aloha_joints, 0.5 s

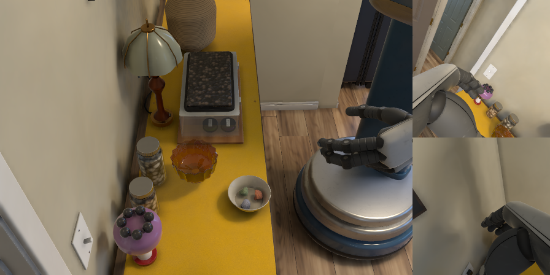R joints -11 142 6 143 -104 89 26, 525 -526 1387, 65 -39 -66, -51 -86 0, 136, tips 21 -15 175, 30 148 177, 6 149 178, -18 150 173, -40 147 146. L joints 19 24 -2 118 58 -67 58, 729 149 1259, 13 -91 -39, -99 -15 4, 108, tips 22 -2 177, 33 -131 178, 9 -131 178, -14 -57 94, -30 -56 84. Torso joints 563. Camera 1401 446 1972, -45 -51 -73, -72 69 -4
[0.334, 0.416, -0.030, 2.063, 1.020, -1.170, 1.006, 0.80, 0.022, -0.002, 0.177, 0.033, -0.131, 0.178, 0.009, -0.131, 0.178, -0.014, -0.057, 0.094, -0.030, -0.056, 0.084, -0.187, 2.477, 0.105, 2.491, -1.817, 1.555, 0.447, 1.00, 0.021, -0.015, 0.175, 0.030, 0.148, 0.177, 0.006, 0.149, 0.178, -0.018, 0.150, 0.173, -0.040, 0.147, 0.146, 0.563]

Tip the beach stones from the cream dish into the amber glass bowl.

[0.195, 0.382, -0.210, 2.129, 0.714, -0.997, 0.799, 0.50, 0.022, -0.023, 0.177, 0.033, -0.110, 0.178, 0.009, -0.110, 0.178, -0.014, -0.057, 0.094, -0.030, -0.056, 0.084, -0.188, 2.477, 0.105, 2.490, -1.817, 1.555, 0.447, 1.00, 0.021, -0.015, 0.175, 0.030, 0.148, 0.177, 0.006, 0.149, 0.178, -0.018, 0.150, 0.173, -0.040, 0.147, 0.146, 0.563]
